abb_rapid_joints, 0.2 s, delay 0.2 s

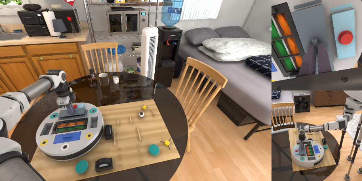R joints -45 103 106 72 72 79 -101, 854 122 123, 0 0 -100, 98 -20 0, 7. Torso joints 590. Base. Camera 250 -32 655, 73 -30 -61, -37 -93 0
MoveAbsJ [-45.3,103.2,106.4,71.5,72.1,79.2,-101.2], vmax, fine, tool0;
g_MoveTo 6.6;
Set_torso [590.1];
Set_base [0.0,0.0,0.0];

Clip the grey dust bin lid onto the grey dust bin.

MoveAbsJ [-45.2,102.9,106.7,71.6,72.3,78.8,-101.2], vmax, fine, tool0;
g_MoveTo 0.0;
